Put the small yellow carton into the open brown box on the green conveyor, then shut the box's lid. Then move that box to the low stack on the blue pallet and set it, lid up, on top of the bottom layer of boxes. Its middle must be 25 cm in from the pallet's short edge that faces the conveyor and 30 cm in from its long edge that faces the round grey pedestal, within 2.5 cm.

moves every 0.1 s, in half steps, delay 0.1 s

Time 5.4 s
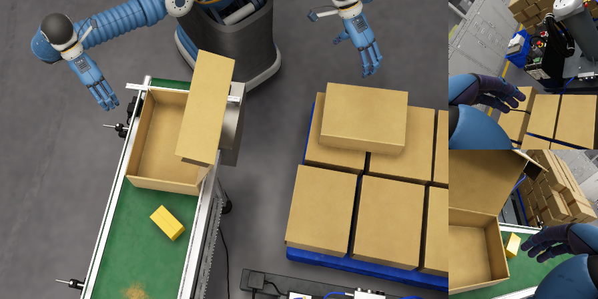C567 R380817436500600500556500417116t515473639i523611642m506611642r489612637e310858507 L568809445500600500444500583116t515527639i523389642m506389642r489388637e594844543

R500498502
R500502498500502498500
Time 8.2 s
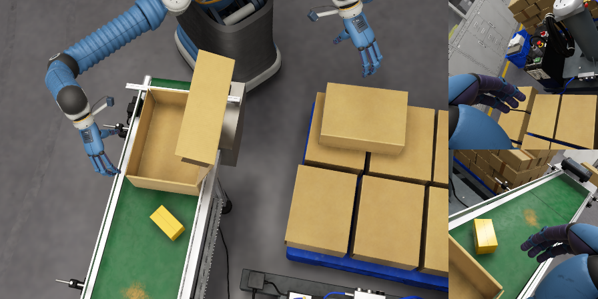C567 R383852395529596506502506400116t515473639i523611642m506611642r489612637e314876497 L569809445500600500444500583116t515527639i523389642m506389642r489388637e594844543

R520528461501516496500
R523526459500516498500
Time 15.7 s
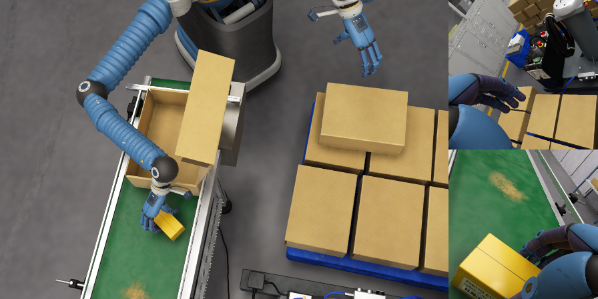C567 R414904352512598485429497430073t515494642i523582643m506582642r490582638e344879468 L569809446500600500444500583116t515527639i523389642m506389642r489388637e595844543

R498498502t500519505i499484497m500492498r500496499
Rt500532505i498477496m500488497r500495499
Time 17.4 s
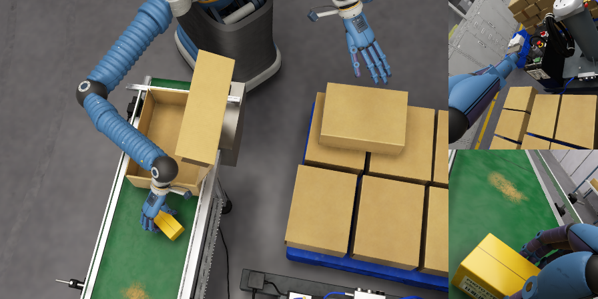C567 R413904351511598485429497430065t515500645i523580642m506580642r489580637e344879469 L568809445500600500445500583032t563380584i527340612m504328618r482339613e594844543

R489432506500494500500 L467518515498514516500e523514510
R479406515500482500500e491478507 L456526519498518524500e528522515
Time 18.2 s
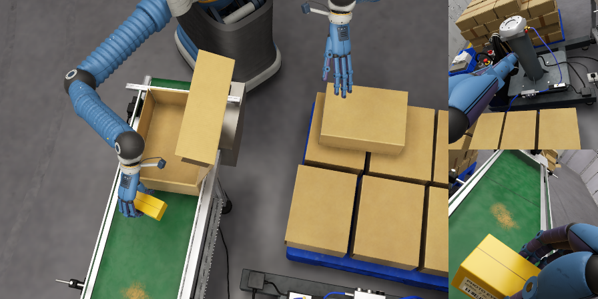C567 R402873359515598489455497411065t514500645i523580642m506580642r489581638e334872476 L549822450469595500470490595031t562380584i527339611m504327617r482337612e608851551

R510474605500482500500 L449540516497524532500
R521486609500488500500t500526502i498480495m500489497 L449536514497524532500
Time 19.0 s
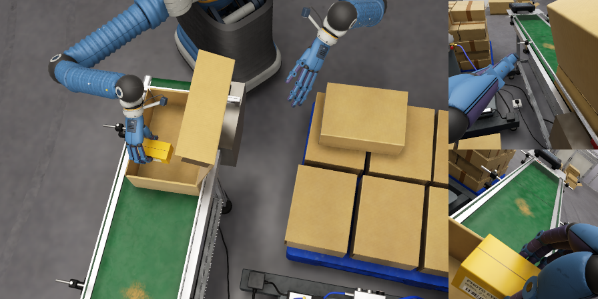C567 R408866407517598492475496403065t514500644i522580642m506580642r489581638e316875495 L522838456432572513511493599031t562380584i527339611m504327617r482337612e609882548

R529532598502494498500 L445536516499524530500
R528560577502494500500 L445538516497524530500e467588489
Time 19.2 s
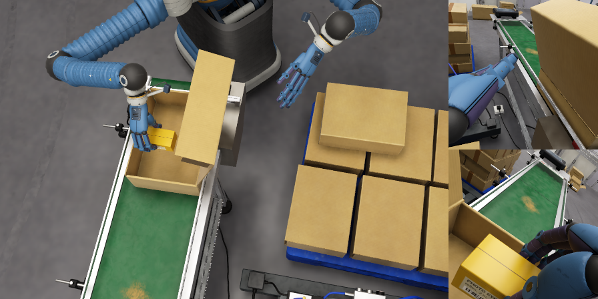C567 R411868418518598492478496403065t514500644i522580642m506580642r489581638e312875499 L516842458426565519521495598031t562380584i527339611m504327617r482337612e606892546

R524586550 L443538515497524530500e480570499
R521600523e481514531 L443540515497524530500e476570498
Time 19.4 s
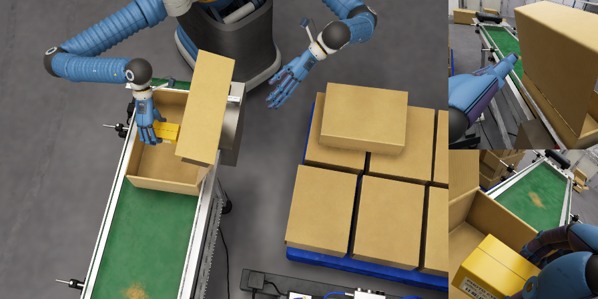C567 R414876425517598493480496402065t514500644i522580642m506580642r489581638e309876504 L510846459422557525530499595031t562380584i527339611m504327617r482337612e603901545

R515598508e484510526 L443538515497522530500
R512590502e489508517 L443540513500520528500
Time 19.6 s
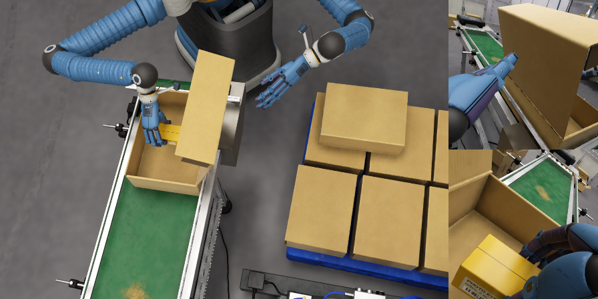C567 R415888427517598493480497402065t514500644i522580642m506580642r489581638e307877507 L503850461419549531538505592031t562380584i527339611m504327617r482337612e601907545

R506572501500500498500 L451532513498518524500
R504550503t501526503i499480496r501494499 L464522511499514518500
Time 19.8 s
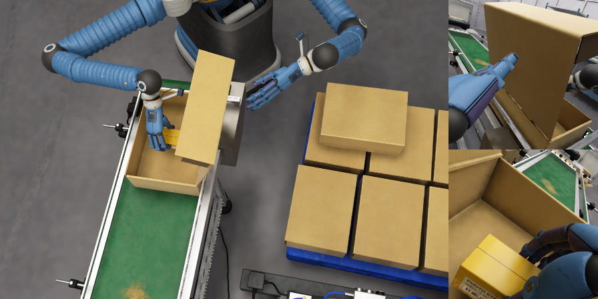C567 R416897427518598494480497402065t514500644i522580642m506580642r489581638e306878510 L497854462417541537544509589031t562380584i527339611m504327617r482337612e596916544

R502528502t501513502i500490499m500495499r500497500 L478512509500508510500
R502512502t500499500i499500500m500500501r499500500 L491504505499504504500
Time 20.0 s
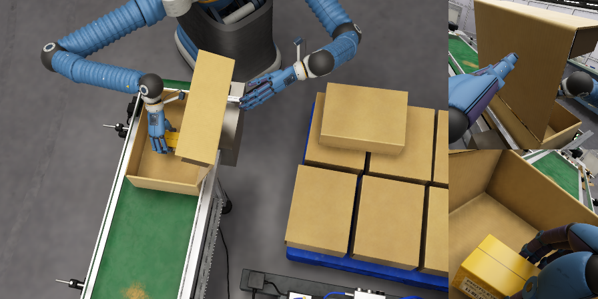C567 R417902427518598494480497402064t514501645i523580642m506580642r489581638e305878511 L494856463416536540547512587031t562380584i527339611m504327617r482337612e591923543

Rt499496501i499500500m500501500r500501500
Rt499498501i500501500
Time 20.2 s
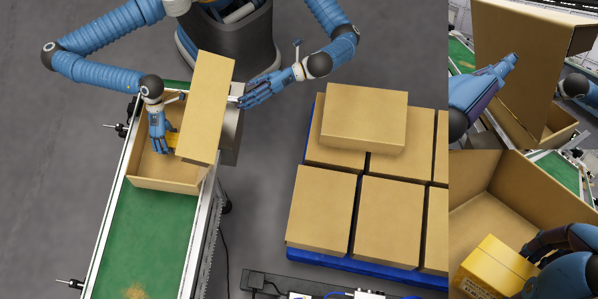C567 R417903427518598493480497402069t514498644i522581643m506582643r489582638e304878512 L493857463416536541548513587031t562380584i527339611m504327617r482337612e590924543

Rt500504499m500501499r500501500
Rt500499497i500502500r500502500
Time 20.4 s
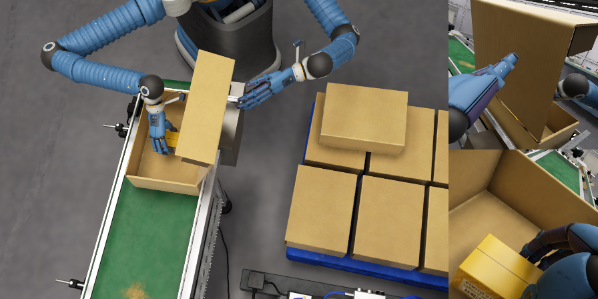C567 R417904427518598494480497402069t514497646i522581643m506582642r489582638e304878512 L493857463416536541548513587031t562380584i527339611m504327617r482337612e590924543

Rt500495498i500505500m500506500r500506500
Rt501486498i500513499m500513500r500511500
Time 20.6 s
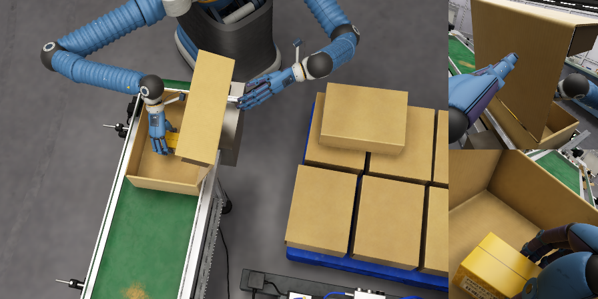C567 R417904427518598494480497402073t514496643i522584643m506584642r489584638e304878512 L493857463416536541548513587031t562380584i527339611m504327617r482337612e590924543

Rt501482497i500518499m500518500r500516500 L501496504
Rt501485497i500512500m500512500 L501492506
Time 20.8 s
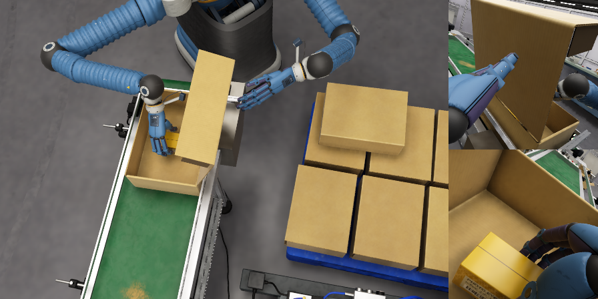C567 R417904427518598494480497402088t514488643i523591642m506592642r489591638e304878512 L493857463416536541548513587031t562380584i527339611m504327617r482337612e590924543

R502496502t500494499i500504500m500504500r500506499
Rt500501500
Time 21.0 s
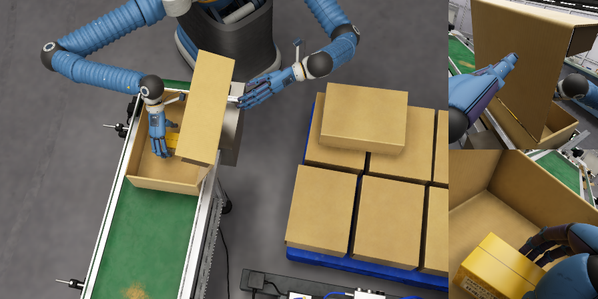C567 R417904427518598494480497402107t515479641i523600642m506600642r489600638e304878512 L493856463416536541548513587031t562380584i527339611m504327617r482337612e590924543

hold
Rt500502500
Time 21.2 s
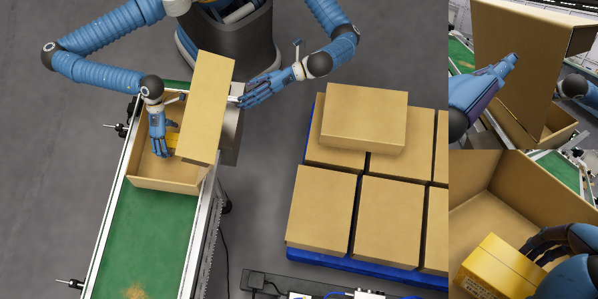C567 R417904427518598494480497402105t515480641i523599642m506600642r489600637e304878512 L493856463416536541548513587031t562380584i527339611m504327617r482337612e590924543

R502492502t500502500
R502472502t500503500
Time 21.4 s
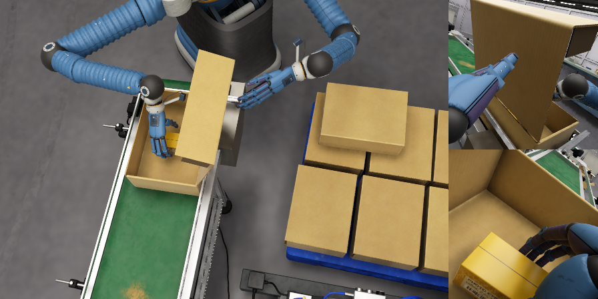C567 R417904427518598494480497402103t515481641i523599642m506600642r489600637e304878512 L493856463416536541548513587031t562380584i527339611m504327617r482337612e590924543

R500448502502504498500
R500420502503506494500
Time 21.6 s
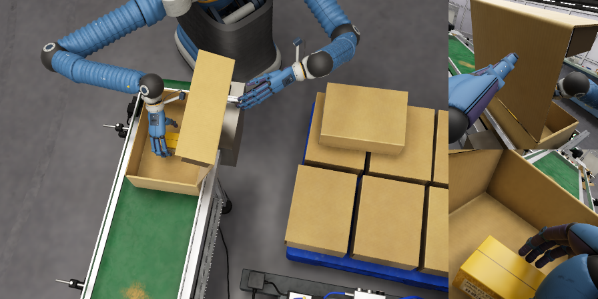C567 R417900427518598494480498402101t515483641i523599642m506600642r489600637e305878511 L493856463416536541548513587031t562380584i527339611m504327617r482337612e590924543

R500400502505508493500
R493390505507510491500
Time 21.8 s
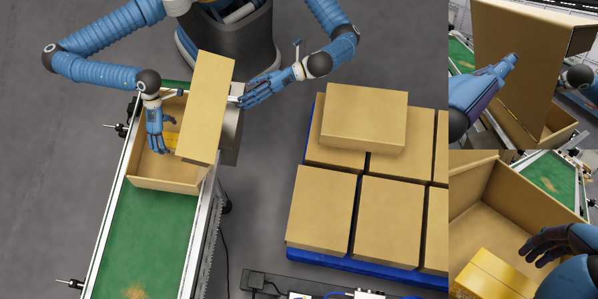C567 R417892427521598495477500403101t515484641i523599642m506600642r489600637e306878509 L493856463416536541548513587031t562380584i527339611m504327617r482337612e590924543

R485390508510514489500t500498500i500501500m500501500r500501500
R473404514512520486500t500495500i500505500m500505500r500505500
